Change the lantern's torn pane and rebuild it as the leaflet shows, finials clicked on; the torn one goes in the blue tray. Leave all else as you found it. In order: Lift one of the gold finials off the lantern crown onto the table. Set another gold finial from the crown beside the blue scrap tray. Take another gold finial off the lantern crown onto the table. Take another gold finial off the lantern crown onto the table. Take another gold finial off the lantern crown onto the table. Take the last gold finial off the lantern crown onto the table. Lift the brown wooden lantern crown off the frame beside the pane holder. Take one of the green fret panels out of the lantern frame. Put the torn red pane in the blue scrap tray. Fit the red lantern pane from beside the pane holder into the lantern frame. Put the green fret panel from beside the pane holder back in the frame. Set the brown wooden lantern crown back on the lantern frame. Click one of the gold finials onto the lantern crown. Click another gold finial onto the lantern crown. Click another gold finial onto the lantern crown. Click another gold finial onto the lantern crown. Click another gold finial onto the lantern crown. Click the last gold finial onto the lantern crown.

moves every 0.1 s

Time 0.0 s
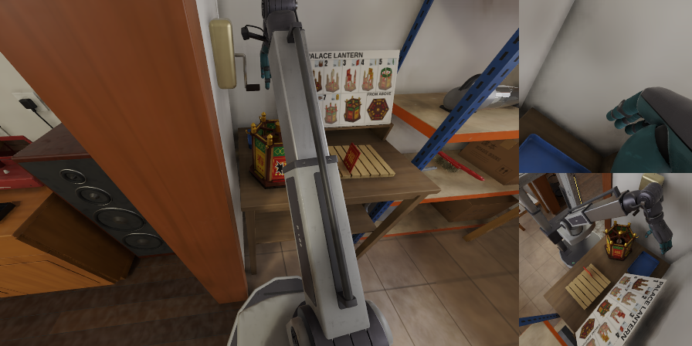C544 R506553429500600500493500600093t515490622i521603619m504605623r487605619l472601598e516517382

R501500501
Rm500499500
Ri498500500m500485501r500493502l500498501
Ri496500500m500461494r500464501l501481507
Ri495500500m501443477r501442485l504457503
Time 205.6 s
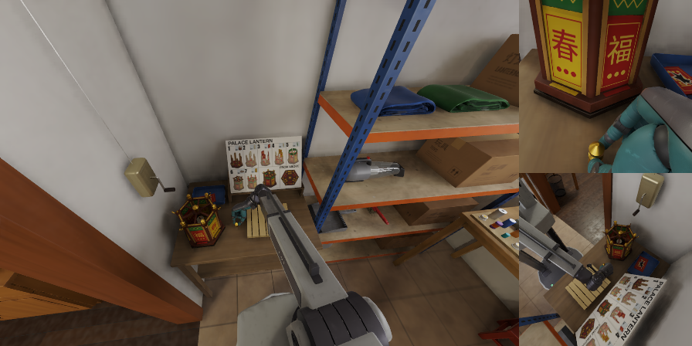C544 R468715374486585450404500527000t515536621i516563622m506536586r491531578l482532569e508664373

R501500501t500508498m500498496l502499496
Ri501494499m500498496r500499496l502499496
Rt501505499i501495499m500498496r500499496l501499496
Rt500502499i500497499m500499496r500499496
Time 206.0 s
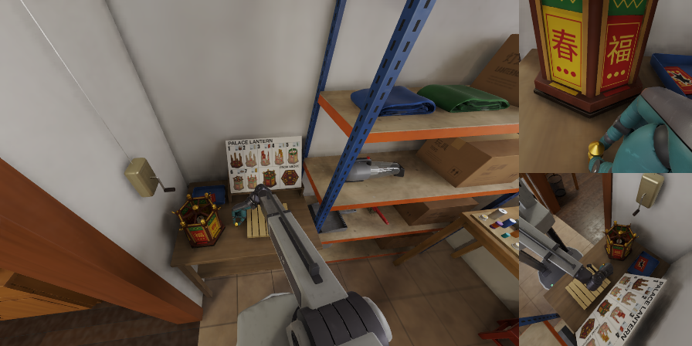C544 R468715374486585450404500527000t516537621i516562622m506533580r492530573l483531563e508664373

Rm500499496r500499496l500500498
R501497500t500503499r500500497l500501500
R501493502m500500499
R503485510
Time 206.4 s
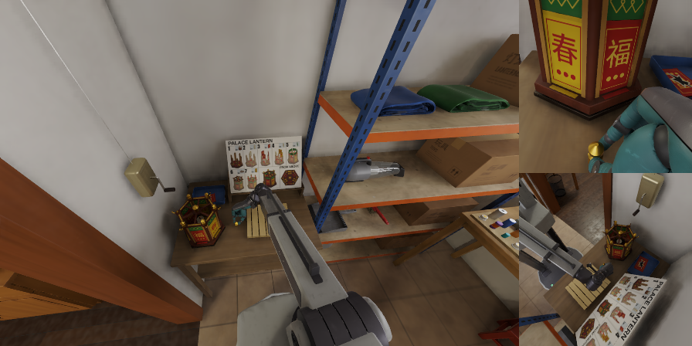C544 R468713375486585450404500527000t515537621i516562622m506533577r492529570l483531562e508663373

R506481518t500505499l500500502
R505486514499500501500
hold
R501499501
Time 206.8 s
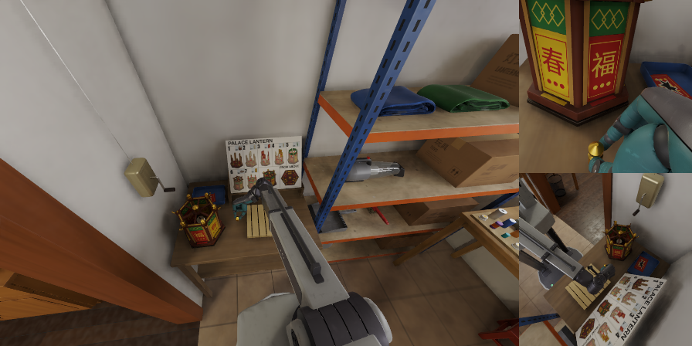C544 R469708379486585449404500527000t515537622i516562622m506533577r492530571l483531563e509659377

hold
R501498501
R500490501500504500500
R498479501500509500500
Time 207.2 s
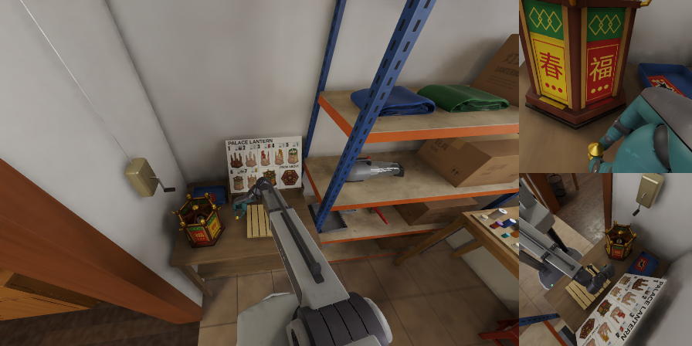C544 R469705379484585450405500530000t515537622i516562622m506533577r492530571l483531563e510658377

R493469501500514500500
R489463502500518500500
R487460503500519500500
R486460502500519501500
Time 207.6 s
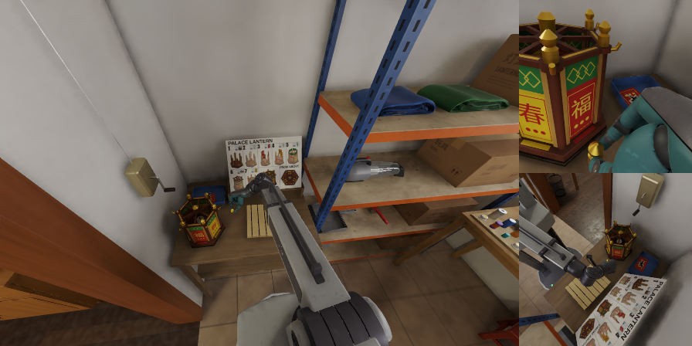C544 R463689380472585456416500554000t515537622i516562622m506533577r492530571l483531563e509644368

R485461502500519501500t501506498i501495499
R485461503500519501500i501494499r500500498l501500500
R484461502500519500500t501507498i501493499m500500499r500500497l501500499
R483462502500519500500t501508497m501500497r500500496l501500498
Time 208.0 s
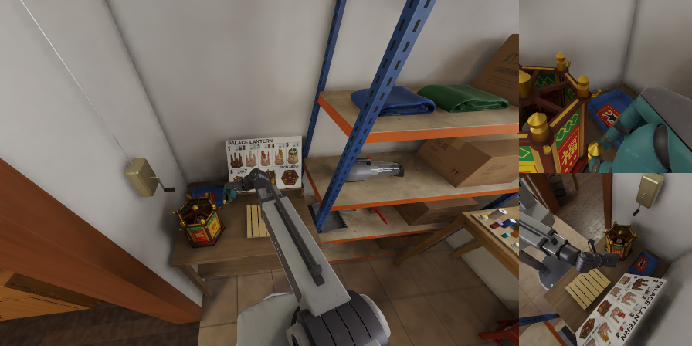C544 R457675381462585464431500573000t515537622i516561622m506533577r492530570l483531562e505631358

R480463501500519501500l501500498
R478465500500519501500m500500497r500500496
R474468497500519501500l501500499
R470472495500519501500
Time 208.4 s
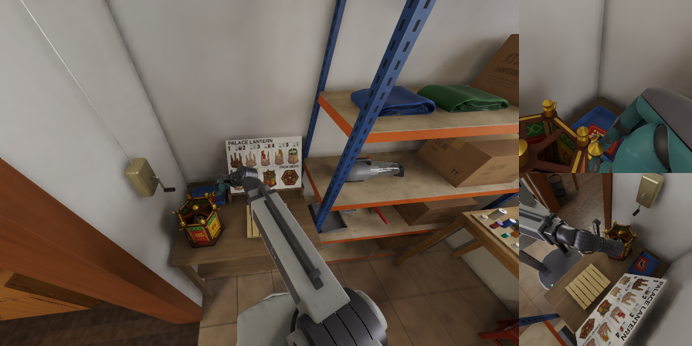C544 R447659382454585476454500589000t515538622i516561622m507533574r492529567l483531559e496618348

R466483492500519500500
R462491489500519500500
R461496485500519501500
R462499482500519501500
